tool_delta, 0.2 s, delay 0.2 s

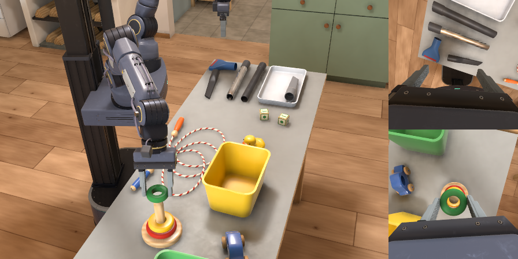R -144 855 889, -2 93 -35, -100 0 4, 61. L 87 770 1771, 0 100 0, -9 0 -100, 110. Base. Camera 1778, -3 59 81, 100 5 0

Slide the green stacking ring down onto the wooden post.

R498501512501499501491 L500500500500500500500 B500500500
